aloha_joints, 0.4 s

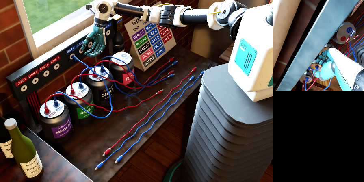R joints 29 57 56 -110 83 -51, 527 -527 306, 81 39 -44, -41 -14 -90, 27, tips 15 25 124, 21 68 125, 4 68 125, -13 68 121, -27 70 109. Torso joints 452. Base. Camera 710 596 1187, -26 -65 -72, -93 36 1
[0.513, 0.995, 0.984, -1.915, 1.452, -0.894, 0.29, 0.015, 0.025, 0.124, 0.021, 0.068, 0.125, 0.004, 0.068, 0.125, -0.013, 0.068, 0.121, -0.027, 0.070, 0.109, 0.452, 0.000, 0.000, 0.000]

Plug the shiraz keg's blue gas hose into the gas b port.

[0.307, 1.172, 1.071, -1.756, 1.561, -0.660, 0.28, 0.015, 0.027, 0.124, 0.021, 0.068, 0.125, 0.004, 0.068, 0.125, -0.013, 0.068, 0.121, -0.027, 0.070, 0.109, 0.452, 0.000, 0.000, 0.000]
